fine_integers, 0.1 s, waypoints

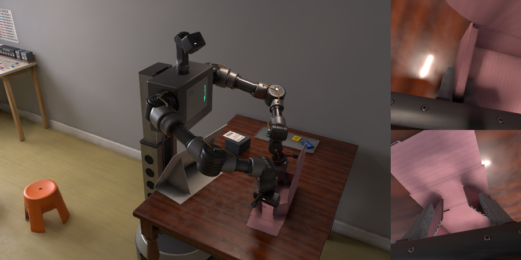R 599 -171 54, -1 32 -95, -100 9 4, 80. L 606 116 22, 38 3 -92, 8 -100 0, 10. Base. Camera 921 -1431 1184, -42 76 -50, 87 49 1
59946,-17136,5373,-19544,21476,3633,8036,60631,11565,2220,-30635,-1183,-6086,988,0,0,0

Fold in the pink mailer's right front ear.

60657,-14608,5280,-20430,20818,1952,8019,60905,11605,1304,-30534,-1294,-6456,865,8,0,0
